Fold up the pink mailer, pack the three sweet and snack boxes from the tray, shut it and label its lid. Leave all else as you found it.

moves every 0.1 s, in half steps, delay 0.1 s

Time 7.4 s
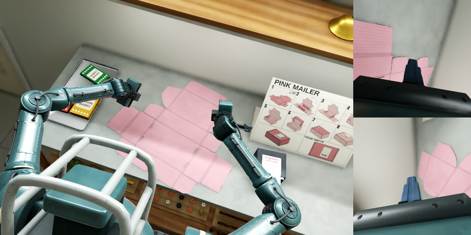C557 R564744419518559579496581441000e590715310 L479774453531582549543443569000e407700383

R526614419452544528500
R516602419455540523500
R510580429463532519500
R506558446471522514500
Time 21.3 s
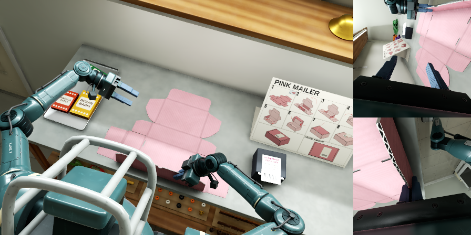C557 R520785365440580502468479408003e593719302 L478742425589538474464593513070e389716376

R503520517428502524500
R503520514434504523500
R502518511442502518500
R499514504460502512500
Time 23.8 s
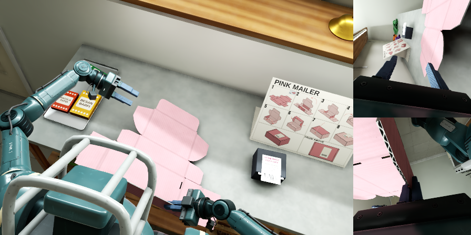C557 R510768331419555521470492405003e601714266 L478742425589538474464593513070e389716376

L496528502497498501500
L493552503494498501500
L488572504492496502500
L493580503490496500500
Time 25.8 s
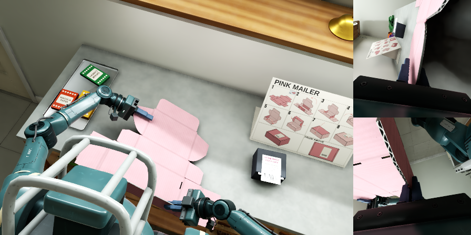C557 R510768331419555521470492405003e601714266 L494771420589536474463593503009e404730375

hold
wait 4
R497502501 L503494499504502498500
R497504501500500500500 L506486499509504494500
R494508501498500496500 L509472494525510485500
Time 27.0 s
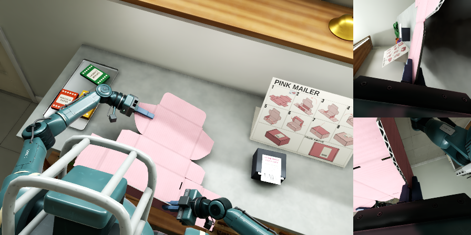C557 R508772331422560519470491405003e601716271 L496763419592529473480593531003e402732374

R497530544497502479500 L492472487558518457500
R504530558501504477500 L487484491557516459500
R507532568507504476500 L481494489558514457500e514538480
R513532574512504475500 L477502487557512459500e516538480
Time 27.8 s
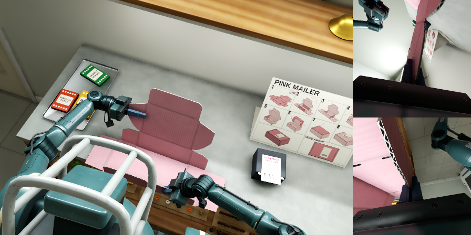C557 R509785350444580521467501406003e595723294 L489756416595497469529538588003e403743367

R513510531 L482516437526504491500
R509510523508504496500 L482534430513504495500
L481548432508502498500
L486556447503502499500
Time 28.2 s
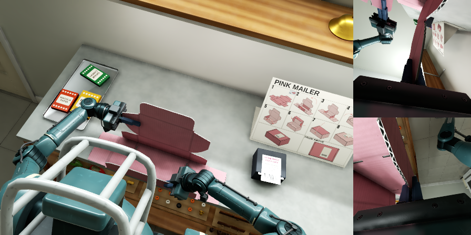C557 R511785356447581524468507406003e594723295 L483754404594494467533506594003e393748359

L493554468500502500500
R504510515 L502538497496500502500
L509510516492500504500
L516498537486498507500e522486527
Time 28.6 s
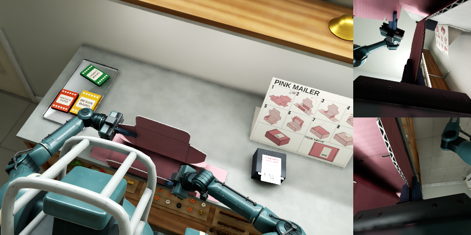C557 R511785358448581527467510406003e594723295 L481760397594494466534503594003e389751354

L522488556479498510500e535476541
L528490570476498510500e551474547
L528498572475498512500
L525506563479498510500
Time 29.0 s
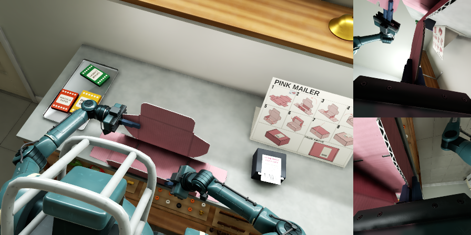C557 R511785358448581528467511406003e594723295 L484756407594494467534518592003e396746362

L518514544486498507500
L512516525492500504500
L507516512
L503514502
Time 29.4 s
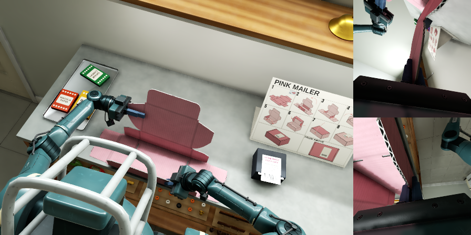C557 R511785358448581528467511406003e594723295 L488755416594494467533530590003e406742368

hold
hold
R501502503500500500500
hold
hold
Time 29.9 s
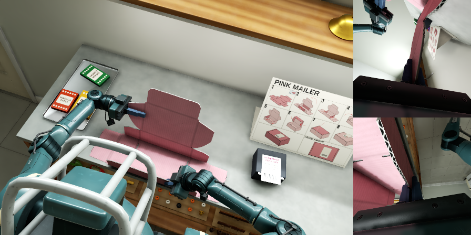C557 R511785358448581528467511406003e594723295 L488755417594494467533530590003e406742368

hold
hold
R500500500
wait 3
R503506502498500499510
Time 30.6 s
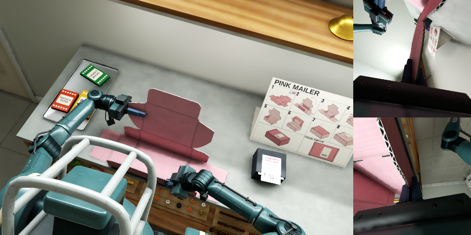C557 R511785358448581528467511406003e594723295 L488755417594494467533530589003e406742368

R506510502498500499509 L503512499
R521510497499500497500
R538506490499502494500
R556504482497502493500
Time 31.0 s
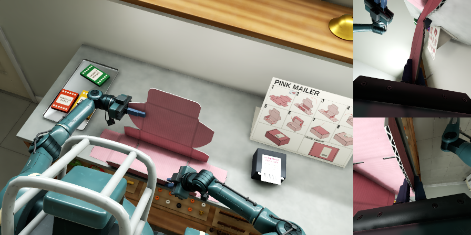C557 R513786358449582527467511406012e595723294 L488755417594494467533530589003e406742368

R563504478497498491500
R560504480495484489500
R549504485495468489500
R528502498497442491500
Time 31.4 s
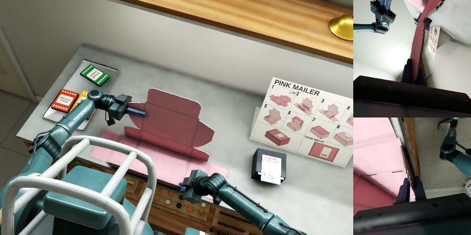C557 R524787354454585525469511406012e598719287 L488755417594494468533530590003e406742368

R513500506497418491500 L501512498499500504500
R502498516497404491500
R498498521497404491500
R498498518497424493500e463498579
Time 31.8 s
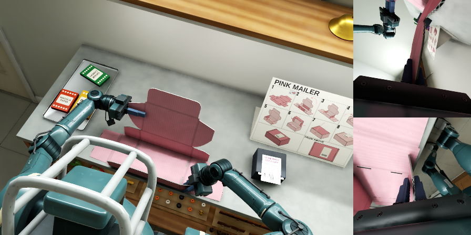C557 R529787354454589501515509402012e595718297 L488755417595494468532530590003e406742368

R497498515499446494500
R499500509501472496500
R499500504499490497500
hold
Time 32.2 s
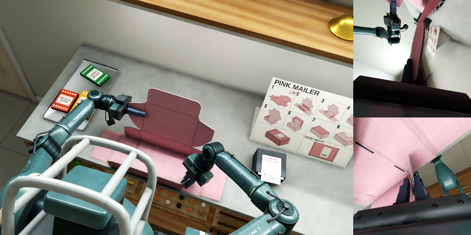C557 R529786357463590478562506421012e589718309 L488755417595494468532530590003e406742368

R500500500
R499500502500500500534
R500500507498504503500
R499500516494510505500
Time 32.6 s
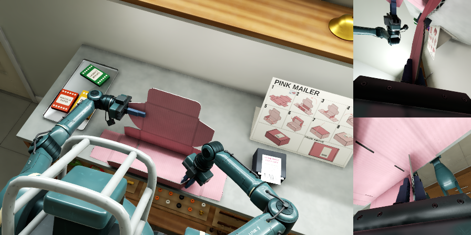C557 R529786357464591478562506422014e589718310 L488755417595494468532530590003e406742368

R498502525488516507500
R495500533486520510500
R498498535485532514500
R500498536488544518500
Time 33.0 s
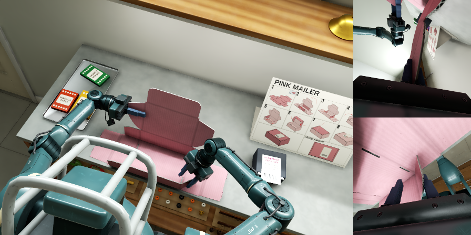C557 R528786362457587476553503415046e587720312 L488755417595494468532530590003e406742368

R496496538491564520500e514510473
R485492540494578520500
R461492529497564512500 L502512497
R437496510498540506500
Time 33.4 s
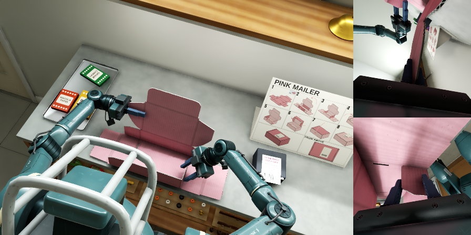C557 R527785369438578493512500401046e589722307 L488755417595494468532530590003e406742368

R430506489 L501512498499500502500
R439514476502502501500
R463514480
R490506493
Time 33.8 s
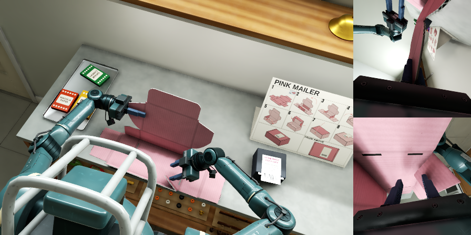C557 R515785369436577503495500400046e589724307 L488755417594495467533530590003e406742368

R528492509500508500500
R564482517500518500500e525480471
R595480509500522500500e537470450
R607482495500522500500
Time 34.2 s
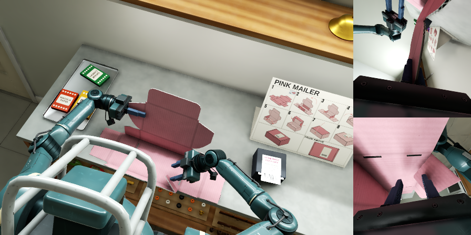C557 R519785369436577507489500401046e591723304 L488755417594495467533530590003e406742368

R596486488500520500500
R571492485500514500500
R537496491
hold
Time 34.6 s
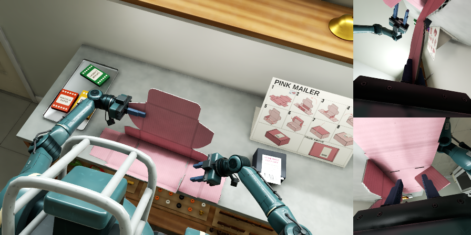C557 R538781367438576516475500403046e597718291 L488755417594495467533530590003e406742368

hold
hold
hold
hold
R501502503
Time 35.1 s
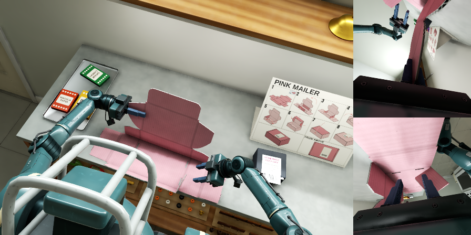C557 R539781366438577516475500403046e598718290 L488755417594495467533530590003e406742368

hold
hold
hold
R520498514487518505460
R540494527475536512460
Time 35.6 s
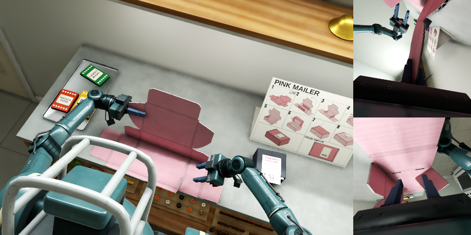C557 R539781367438577516475500403046e598718291 L488755417594495468533530590003e406742368

R564492544464556517460
R578492556458564520467e495494521
R576494569464552517500e487496544
R559500577478532511500
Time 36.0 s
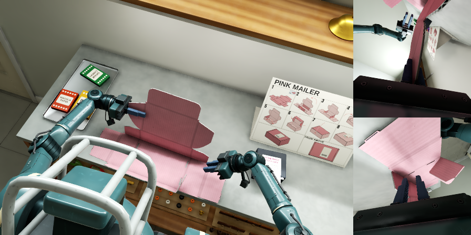C557 R549780373436574520449479417019e597718293 L488755417594495468532530590003e406742368

R528506577491514503500
R500510570
R473514554
R454514532
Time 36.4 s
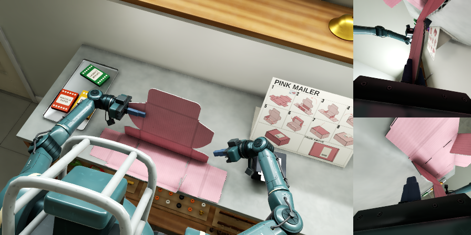C557 R559780391435573523435464433000e591720307 L488755417594495468532530590003e406742368

R450512502
R455510474
R461504451500502500500e528490459
R461500440500504500500
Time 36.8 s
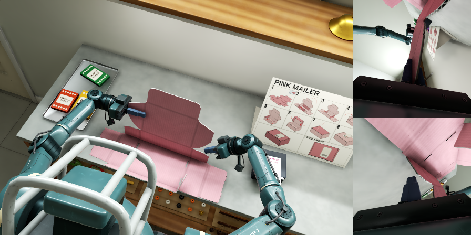C557 R550783392436573523435464433000e589721308 L488755417594495468533530590003e406742368

R455500445498512499500
R447502457496520495500
R441504477496532492500
R440504493494540491500
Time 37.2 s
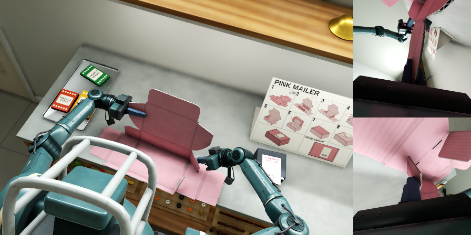C557 R540783381440575528428465440000e595718298 L488755417594496466533531589003e406742369

R438504509493544493500
R444504525493544493500
R451504539493544493500e472514549
R463502555493544495500
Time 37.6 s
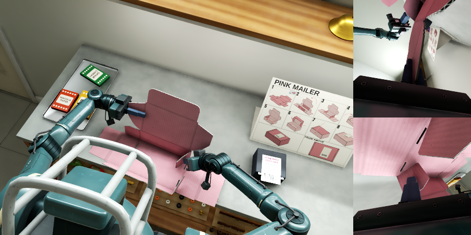C557 R528784382455580541412468465000e594714303 L488755417594495467533531589003e406742368

R476502556495538497500
R488502543497524498500
R499502512498506499500
R512498479502486501500
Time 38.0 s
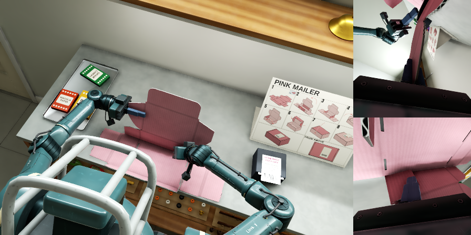C557 R522784392469582547405470490000e587718313 L488755417595494468532531590003e406742368

R532494454505470503500
R555486443507460507500
R573478443507454507500
R583472450507452500500
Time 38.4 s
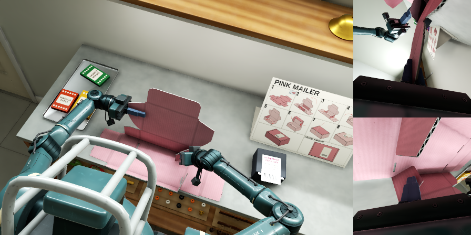C557 R528783384459580543409468473000e593715304 L488755417595494468532530590003e406742368

R585472454508450488500
R570482454510446463500
R560490454516442441500
R554496452517438425500
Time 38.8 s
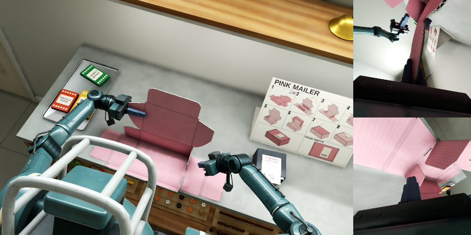C557 R544777373454583532423480440000e599710291 L488755417595494468532530590003e406742368

R553496454518438420500e508468484
R554494457519438419500e508474481 L498510499500500500500
R551492460521438420500e506478480 L496506499497500498500
R551490460521438420500e505492472 L491504503496500495500
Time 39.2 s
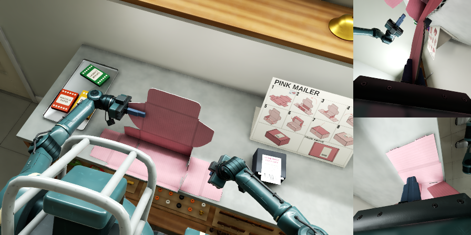C557 R555776363491594531459525412000e601704287 L488755417594494468533530590003e406742368

R548488462521440420500e506500466 L487500505496500492500e509506497
R548488462521438420500 L485496504495500489500e511510495
R542494466521438420500 L485494504495500489500e509508497
R534514472520442421500 L485494504495500489500
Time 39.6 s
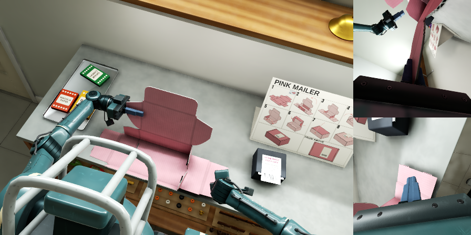C557 R564774356523585547514544412000e603703279 L486755418594489468534531589003e407743368

R522536479520444424500 L485494504495500489500
R512552482519444426500 L488496504497500491500
R507560483520444429500 L491496503497500493500
R500556486517450439500e491550492
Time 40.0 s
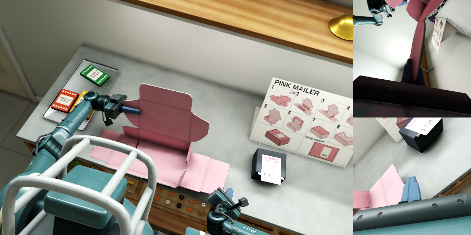C557 R571780349539555573575526440000e602709275 L483753419593481468536530588003e409743368

R498542489513460453500e489546480
R497524493507476471500e493528486
hold
hold
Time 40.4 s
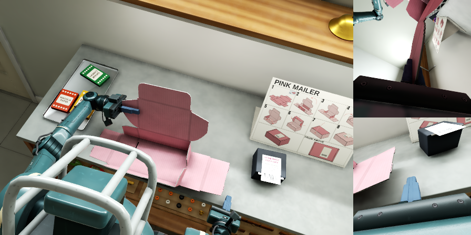C557 R571790346532535588594500466000e600718272 L482753419593480468536530588003e409743368

hold
hold
hold
R492502504
R480502508
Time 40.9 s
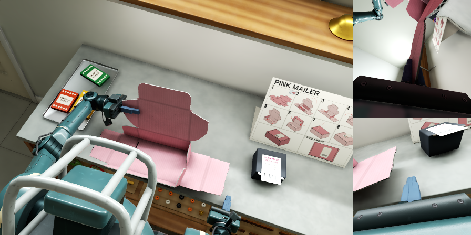C557 R571790347532535588594500466000e600718272 L482753419593480468536531588003e409743368

R467504514
R457504517
R453506519
R453506519
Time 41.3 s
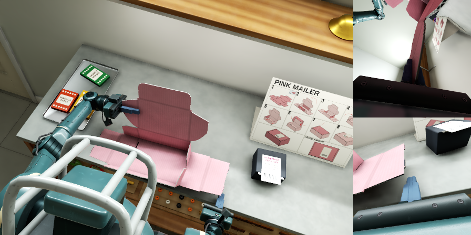C557 R564790350532535588594500466000e599722277 L482753419593480468537531588003e409743368

R453504519501500498500
R452500518501500496500
R448490520499496487500e478524546 L501502498500500500500
R443478524497492476500 L504502498502500501500
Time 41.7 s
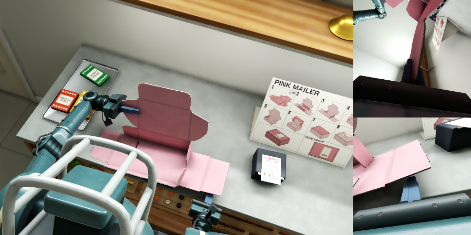C557 R554791354532534588594498467000e595729285 L482753419593480468536531588003e409743368

R440468524497488462500 L511508495503500507500
R439464522499486451500 L516512494503500509500
R435458524503486442500e461536546 L524512492503498509500
R441456523508488438500e458544530 L527512492502498508500
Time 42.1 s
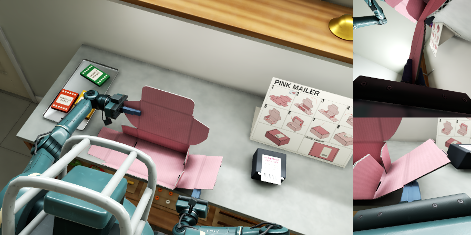C557 R542784358533525591592469475000e589734296 L484755418594489467534530589003e408743368

R453450516511492437500e467544506 L523512494501498506500
R468442512514494440500e478536490 L519514494502500504500
R478434507516498445500e488528482 L513514495502500504500
R484430502517500454500e492522480
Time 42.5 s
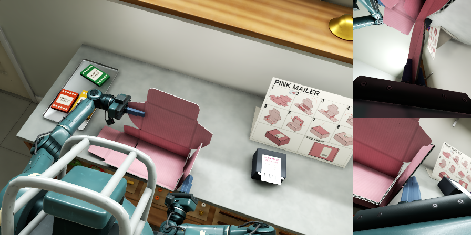C557 R533773361534502594571434476000e582742299 L488755417594494467533530589003e408743368

R477444501518502456500e485526483
R472466505516504458500e475534488
R473488518513504467500e472532495
R480500533506502477500e476520508
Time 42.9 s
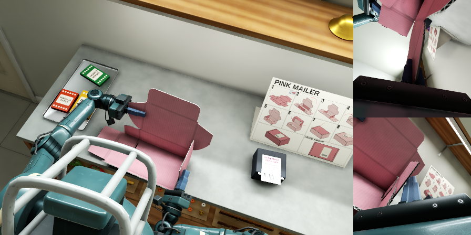C557 R528763362534480592547419466000e579748295 L488755417594494467533530589003e408743368

R487506544500502490500
R490510551494500498500
R491516552490500510500
R490522551488498521500
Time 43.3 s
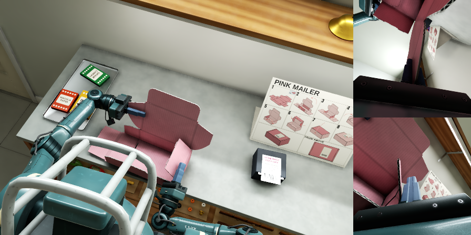C557 R525763369533478592541416465000e574751298 L488755417594494467533530589003e408743368

R490530547487496537500
R490534539486498549500
R493534532489500548500
R495528521493500539500
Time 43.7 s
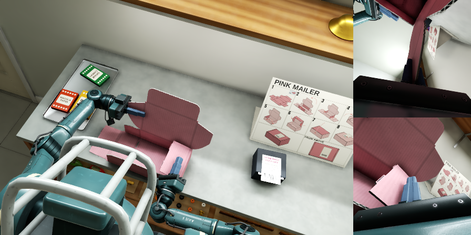C557 R523770378534499594564427476000e572752299 L488755417594494468533530590003e408743368

R498520513499502523500
R500512510500502510500
hold
hold
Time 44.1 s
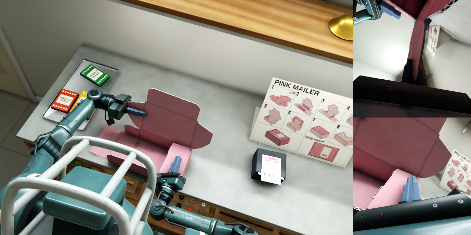C557 R522772379533506594573435478000e571753299 L488755418595494468532530590003e408743368

R507506507500502510540
R512508503498504521540 L505514493
R519508501496506531540e512494493
R521512497493506539537 L504514491
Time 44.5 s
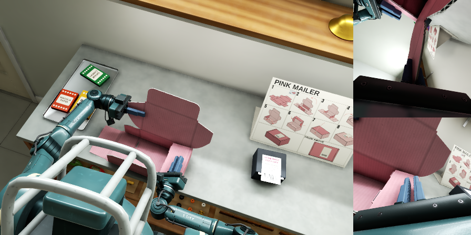C557 R524772379534509593578442477014e571753298 L488755417595494468532529590003e407743368

R522510496492506543500
R521510495488506545500
R516514494486510549500
R514518493481514553500
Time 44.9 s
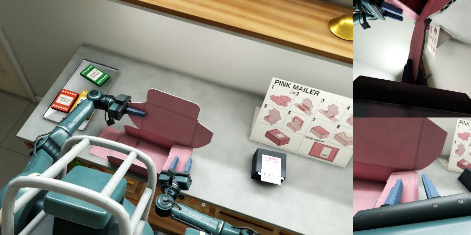C557 R528773378533525591591467476046e575752295 L488755417595493468532530590003e407743367

R510526492474518555500
R507532493467520555500
R501538498461518546500
R498542503455514537500
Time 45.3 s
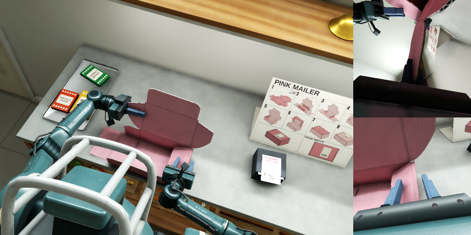C557 R529776378530549582595494469046e576752293 L488755417595493468532530590003e407744367

R498542511454508529500
R499540516455504520500
R504536522459496511500
R510530524468492505500
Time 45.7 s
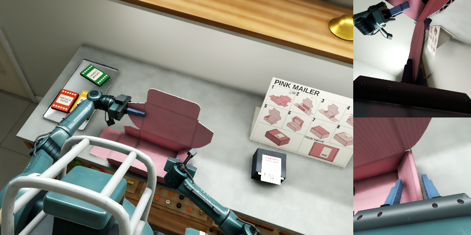C557 R529784379521577560593504462046e574751299 L488755417595493468532530590003e407744367

R516520516479494503500
R517510507
hold
R506502502500500500500
